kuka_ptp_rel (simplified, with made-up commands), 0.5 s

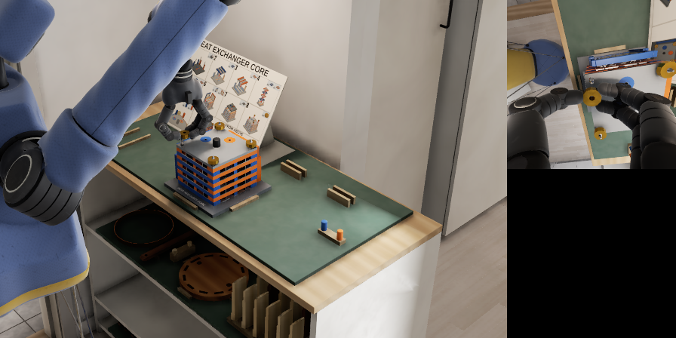R joints 136 6 -116 121 -50 29 -157, 536 123 184, 0 0 -100, 100 3 0, 19, tips 0 -23 158, 15 18 160, -15 18 160. Torso joints 608. Camera -184 -1652 1247, 40 75 -52, 89 -46 0

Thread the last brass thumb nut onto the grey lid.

PTP_REL {A1 -0.06, A2 -0.05, A3 -0.03, A4 -0.05, A5 0.00, A6 -0.03, A7 -0.02}
GRIP(4.0)
